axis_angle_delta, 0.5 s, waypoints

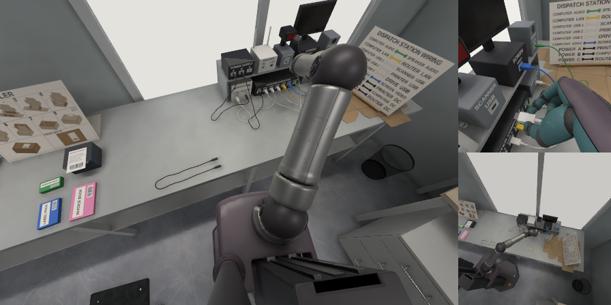R 759 -279 209, 65 16 -74, 24 -97 1, 5, tips 16 32 124, 18 58 125, 7 45 63, -10 43 56, -22 42 51. Base. Head -6 61. Camera 8 145 750, 48 -5 -87, -11 -99 0

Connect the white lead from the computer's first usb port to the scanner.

position: 3.7 0.2 -0.4; rotation: 0.11 0.05 -0.99 2.4; gripper: 0.0; thumb: 0.1 1.0 -0.3; index: 0.0 -1.1 -0.4; middle: 0.0 0.0 0.0; ring: 0.0 0.0 -0.1; little: 0.0 0.0 -0.1
base: 0.0 0.0 0.0
